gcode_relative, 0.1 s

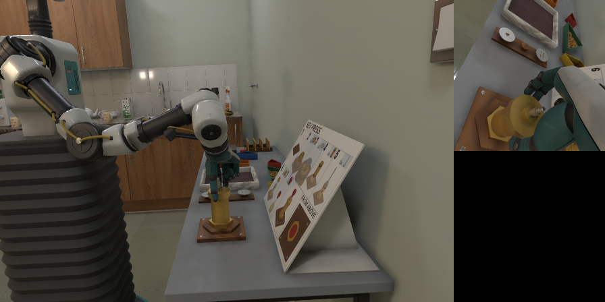R 547 -285 114, 0 -1 -100, 21 98 -1, 62, tips 15 8 124, 24 86 126, 6 85 125, -10 40 66, -21 39 60. Base. Camera 573 -1049 383, 0 98 -21, 100 -1 -5

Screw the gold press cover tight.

G91 G1 X-0.3 Y0.8 Z1.0 A0.1 B0.2 C0.3 S62.6
